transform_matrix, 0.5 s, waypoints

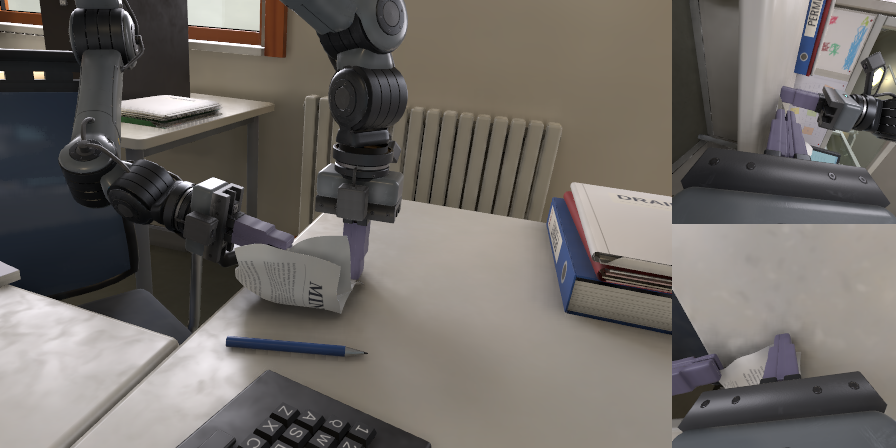R 539 16 13, 1 0 -100, 100 -10 1, 0. L 442 21 26, 98 -12 -17, 17 -2 98, 2. Base. Camera 599 -557 291, -14 92 -36, 98 18 7
right matrix: 0.099 0.995 0.013 0.539 0.995 -0.099 -0.001 0.016 0.000 0.013 -1.000 0.013; gripper: 0.000
left matrix: 0.125 0.173 0.977 0.442 0.992 -0.018 -0.123 0.021 -0.004 0.985 -0.174 0.026; gripper: 0.002
base: 0.000 0.000 0.000

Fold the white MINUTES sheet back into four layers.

right matrix: 0.099 0.995 0.016 0.538 0.995 -0.099 0.001 0.015 0.002 0.016 -1.000 0.010
left matrix: 0.125 0.168 0.978 0.441 0.992 -0.022 -0.123 0.021 0.001 0.986 -0.169 0.026; gripper: 0.004
base: 0.000 0.000 -0.001
